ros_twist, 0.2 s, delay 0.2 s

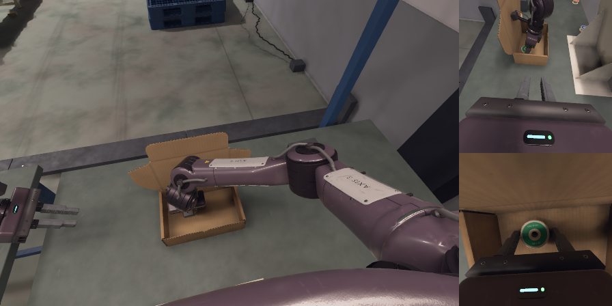R 470 48 23, 27 0 -96, 1 -100 0, 70. L 417 322 219, 0 -77 -64, -100 0 0, 21. Base. Head -13 53. Camera 128 -13 763, 58 -14 -80, -22 -97 0

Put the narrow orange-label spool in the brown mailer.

right_twist: {linear: {x: -0.021, y: -0.019, z: 0.208}, angular: {x: 0.00, y: 0.00, z: 0.00}}
right_gripper: {position: 0.070}
left_twist: {linear: {x: 0.000, y: 0.000, z: 0.000}, angular: {x: 0.00, y: 0.00, z: 0.00}}
left_gripper: {position: 0.021}
cmd_vel: {linear: {x: 0.000, y: 0.000}, angular: {z: 0.00}}
head: {pan: 0.00, tilt: 0.00}
